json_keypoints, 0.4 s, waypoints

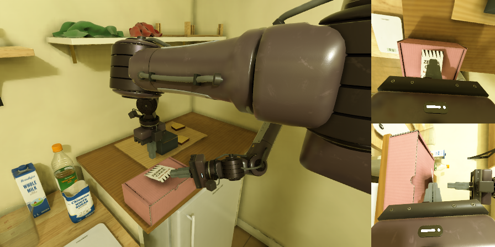R 498 68 1018, 81 53 -26, 22 15 96, 0. L 598 86 1059, 0 0 -100, 6 -100 0, 0. Base. Camera 72 444 1472, 64 -65 -41, -71 -70 0
{"right": {"points": [400.8, 5.0, 1049.6, 495.6, 66.6, 1008.1, 500.0, 69.6, 1027.6]}, "left": {"points": [598.4, 86.0, 1178.8, 598.9, 75.6, 1058.8, 597.8, 95.6, 1058.8]}, "base": [0.0, 0.0, 0.000]}

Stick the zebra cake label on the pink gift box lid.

{"right": {"points": [399.0, 4.6, 1023.8, 495.4, 67.8, 989.1, 498.9, 70.1, 1008.7]}, "left": {"points": [587.5, 85.4, 1127.0, 587.9, 75.0, 1007.0, 586.7, 95.2, 1006.9]}, "base": [-0.1, 0.1, 0.000]}
